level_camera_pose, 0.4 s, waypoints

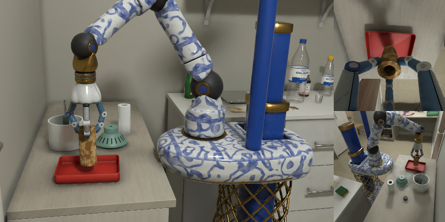R -227 387 1045, 0 100 1, 95 1 -32, 43, tips 0 -29 146, 25 15 146, -27 15 146. Camera 1310, 1 29 96, 100 -3 0
R443597511500600501595501468043t500500500i500500500m500500500

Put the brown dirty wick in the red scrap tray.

R443605511499600501595501468029t500516494i480490491m520489491
